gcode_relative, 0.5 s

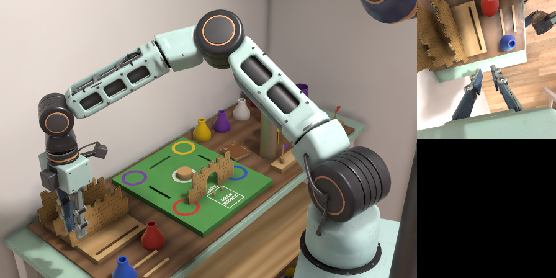R 595 9 148, 1 1 -100, -92 40 0, 26. Base. Camera 7 843 986, 26 -80 -54, -95 -30 -2

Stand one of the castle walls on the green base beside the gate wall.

M100 (base) 7.3 -60.8 -0.1
